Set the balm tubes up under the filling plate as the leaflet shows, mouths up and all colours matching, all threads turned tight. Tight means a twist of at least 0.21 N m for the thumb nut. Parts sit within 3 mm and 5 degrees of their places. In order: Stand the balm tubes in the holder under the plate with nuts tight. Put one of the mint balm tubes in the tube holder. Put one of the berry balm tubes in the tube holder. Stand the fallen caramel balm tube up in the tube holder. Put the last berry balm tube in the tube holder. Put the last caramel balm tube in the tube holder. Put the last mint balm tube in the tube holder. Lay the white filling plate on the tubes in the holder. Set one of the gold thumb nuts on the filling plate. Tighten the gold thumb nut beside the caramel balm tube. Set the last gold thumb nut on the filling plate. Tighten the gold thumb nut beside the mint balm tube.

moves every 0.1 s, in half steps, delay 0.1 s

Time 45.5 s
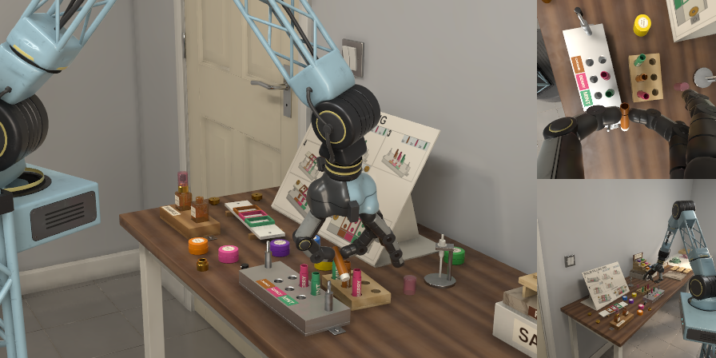C517 R527638576499595532597493522009t500481658i530597675m500513660r470597675e455485584

R514504458544508513500
R514504460546508515500
R512504460546508515500
R512506460546508515500
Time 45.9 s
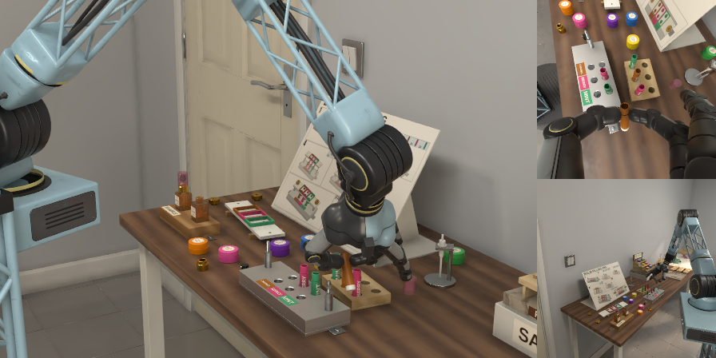C517 R531638567492577564599498515009t500481658i530595676m500513660r470596676e466501559

R511508462546508515500
R512512466546508513500
R509516469544506513500
R505518474542506514500
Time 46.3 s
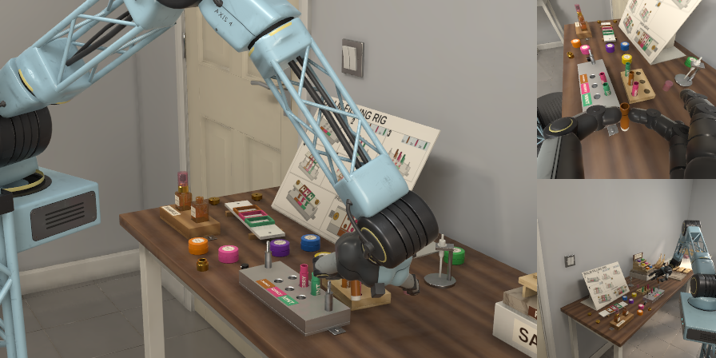C517 R533640560490551585599503510009t500481658i530595676m500513660r470595676e472519541

R506526479532506511500
R506538481519504508500
R504542487i500499501m500492496r500499500
R501536496t500503499i500501500m500495497r500501499
